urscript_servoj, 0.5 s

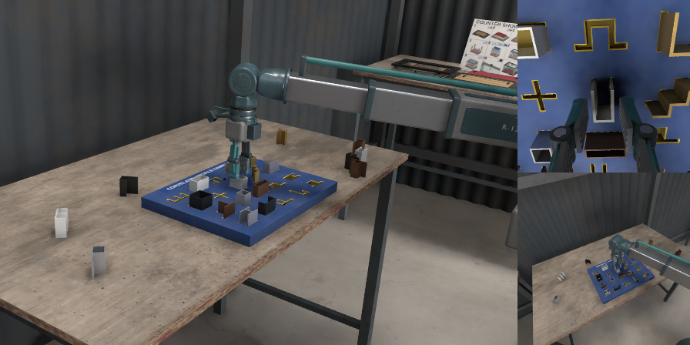R joints -24 94 164 164 0 -94 24, 771 315 922, 0 0 -100, -2 -100 0, 31. Torso joints 607. Base. Camera -9 1518 1465, 48 -80 -36, -84 -54 6
servoj([-0.4111, 1.6370, 0.164, 0.164, 0.0030, -1.6348, 0.4269])
rq_move(173)
set_torso([0.607])
set_base([0.000, 0.000, 0.0000])

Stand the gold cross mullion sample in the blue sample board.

servoj([-0.2743, 1.6992, 0.165, 0.165, 0.0005, -1.7034, 0.3714])
rq_move(213)
